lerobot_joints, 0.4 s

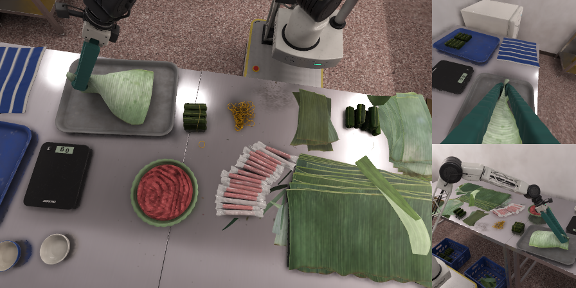R joints 47 28 91 148 -34 54, 679 -853 99, 12 -57 -82, -98 -20 0, 2. Torso joints 165. Camera 1057 -339 789, -31 -2 -95, -15 99 2
{"j1.pos": 47.4, "j2.pos": 27.7, "j3.pos": 91.1, "j4.pos": 147.8, "j5.pos": -34.2, "j6.pos": 53.5, "grip.pos": 1, "t1.pos": 164.8}

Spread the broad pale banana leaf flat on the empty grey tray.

{"j1.pos": 47.6, "j2.pos": 28.2, "j3.pos": 93.7, "j4.pos": 146.9, "j5.pos": -30.7, "j6.pos": 53.9, "grip.pos": 22, "t1.pos": 164.8}
